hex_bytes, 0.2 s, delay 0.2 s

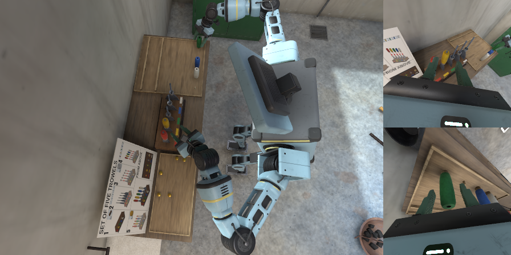R 71 1209 964, -32 91 -27, 64 0 -76, 60. L -38 939 283, -53 53 66, 78 0 63, 42. Base. Camera 1282, 2 95 31, 100 -2 0

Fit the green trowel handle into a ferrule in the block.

800800800800800800CB68008008008008008009E8800800800
